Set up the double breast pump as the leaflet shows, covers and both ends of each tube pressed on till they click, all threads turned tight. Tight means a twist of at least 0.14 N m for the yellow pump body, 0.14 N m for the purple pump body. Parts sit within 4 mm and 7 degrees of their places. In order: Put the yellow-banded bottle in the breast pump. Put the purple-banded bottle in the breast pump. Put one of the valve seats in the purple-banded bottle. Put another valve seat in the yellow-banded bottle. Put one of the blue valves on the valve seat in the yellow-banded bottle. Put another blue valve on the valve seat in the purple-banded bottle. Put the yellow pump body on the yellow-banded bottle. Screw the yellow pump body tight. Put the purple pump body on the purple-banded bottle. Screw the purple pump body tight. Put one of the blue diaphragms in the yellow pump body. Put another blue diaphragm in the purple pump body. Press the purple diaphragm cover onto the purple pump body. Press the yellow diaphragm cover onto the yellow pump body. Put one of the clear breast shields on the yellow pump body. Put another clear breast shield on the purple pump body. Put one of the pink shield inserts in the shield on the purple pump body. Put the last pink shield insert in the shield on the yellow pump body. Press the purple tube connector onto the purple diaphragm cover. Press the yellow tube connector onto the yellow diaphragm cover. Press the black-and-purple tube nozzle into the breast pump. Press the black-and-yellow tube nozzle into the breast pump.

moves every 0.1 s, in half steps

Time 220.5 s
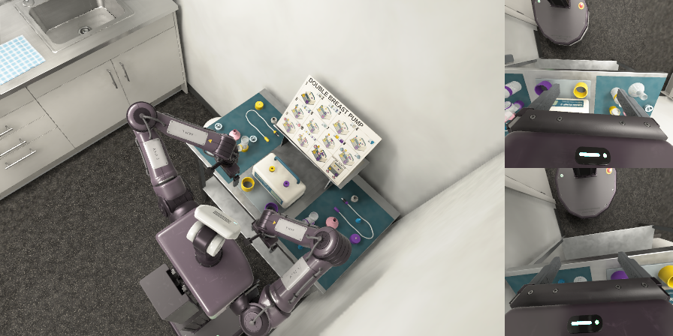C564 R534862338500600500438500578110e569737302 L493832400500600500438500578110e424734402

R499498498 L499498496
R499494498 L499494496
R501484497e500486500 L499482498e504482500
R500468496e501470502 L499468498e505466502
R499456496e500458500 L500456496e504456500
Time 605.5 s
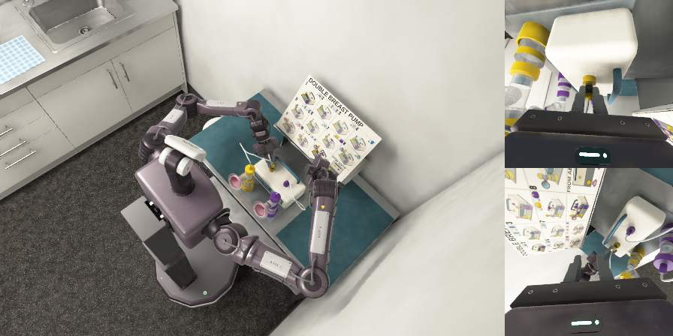C564 R576804402493572569467564430029e564771284 L546858424536570438587499549013e447808470

L496546501507500508500
hold
hold
L496526501505498507500
L496516500504498505500
L496506500501498504500
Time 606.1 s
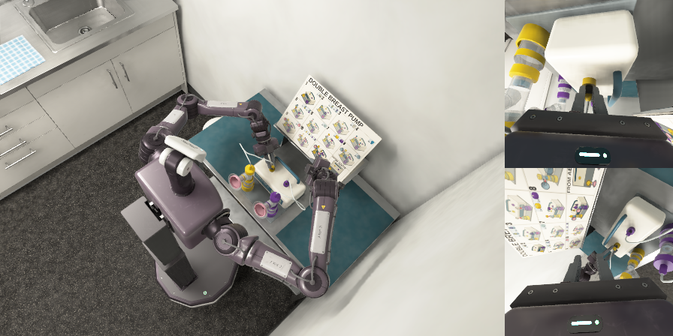C564 R577805403493572569467563430029e564771284 L546859424535570438587500549013e448809469

L496496500501498502500
L496494500
hold
hold
hold
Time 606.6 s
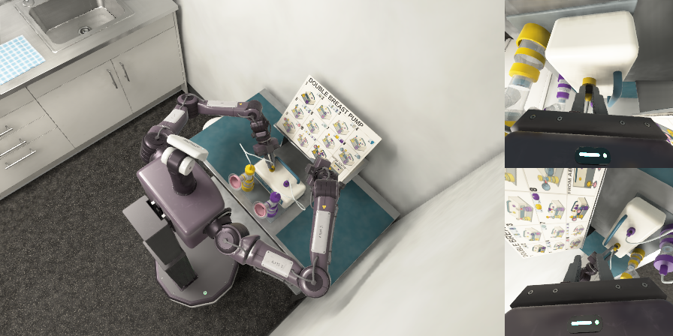C564 R577804403493572569467563430029e564771283 L546859424535571438587501550013e447809470

hold
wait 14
L496494500500500500516
hold
hold
hold
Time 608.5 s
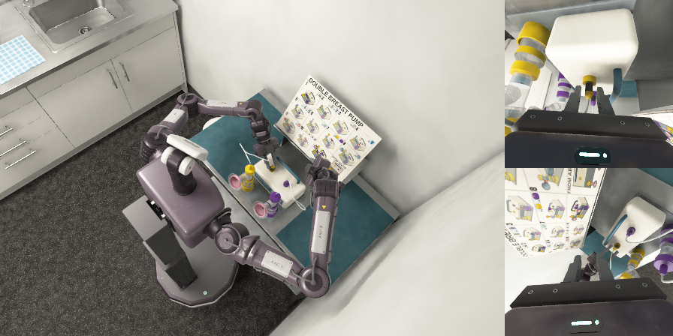C564 R577804403493572569467563430029e564771283 L546858424535571439587500550029e447808470

L494502502498500501500
L491488514
L482466531
L473442541e481460518
L470424544e478442521
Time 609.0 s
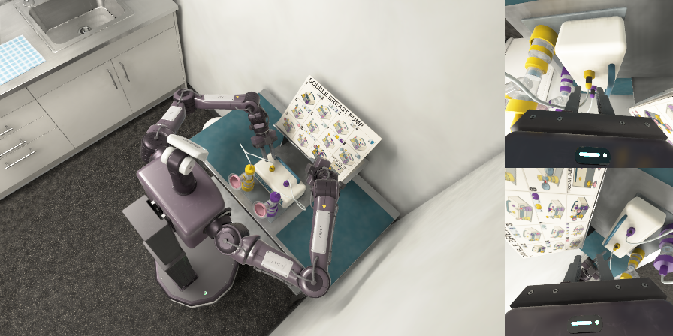C564 R577805403493572569467563430029e564771283 L542849431535571438587501550029e444804472

L471416546e480428521
L472412543e481422518
L475410542e481426507
L475412540e482424505
L475412540e485422499
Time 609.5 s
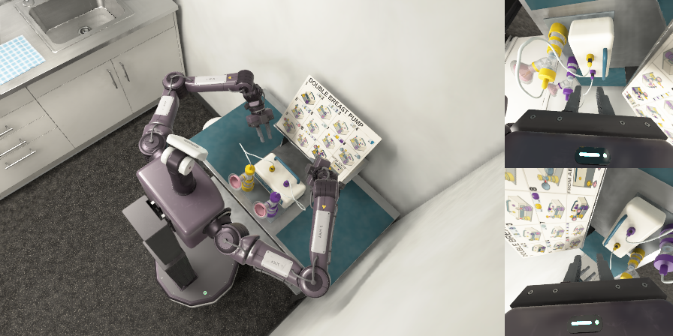C564 R577805403493572569467563430029e564771283 L536827442535571438587501550029e436783476

L475410540e489422494
L475410540e487422490
L476412537e490420485
L479422534e495426481
L482436526e498434479
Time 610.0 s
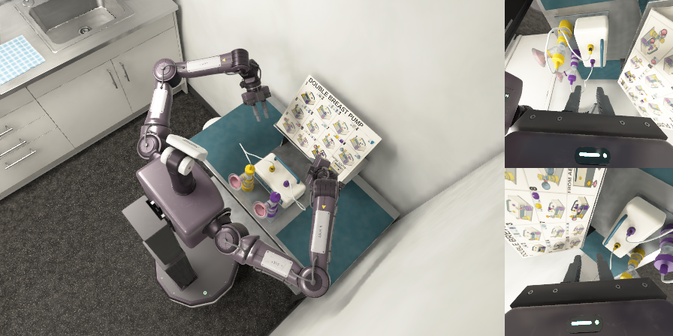C564 R577804403493572569467563430029e564771283 L529801454535570438587501550029e431762473

L487460516e501458485
L494484507
hold
hold
hold
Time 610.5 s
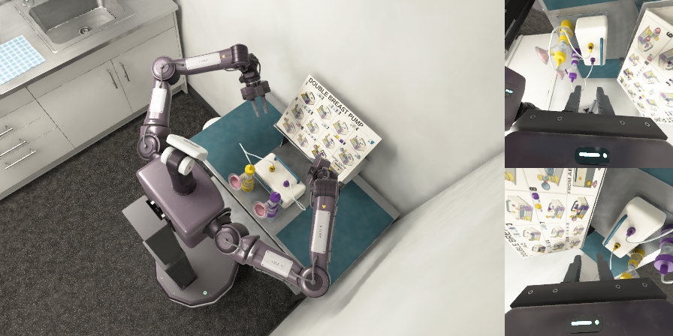C564 R577805403493572569467563430029e564771283 L529798455534571438587501549029e431757471

hold
L497500497
L496500495
hold
hold
hold
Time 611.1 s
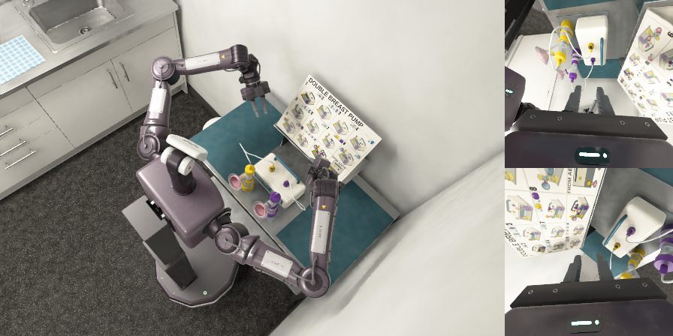C564 R577804403493572569467563430029e564771283 L528798455534571438587501549029e430757471

hold
hold
hold
hold
hold
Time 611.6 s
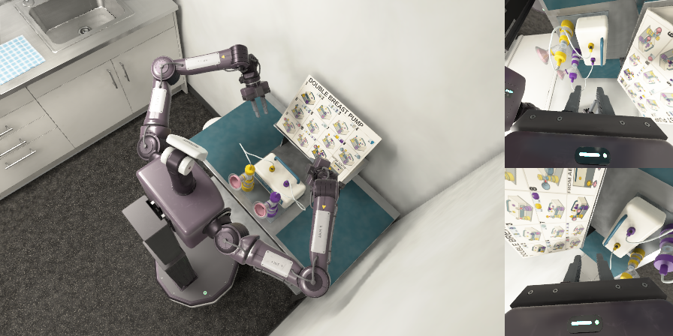C564 R577804403493572569467563430029e564771283 L528798455534571438587501549029e430757471

done
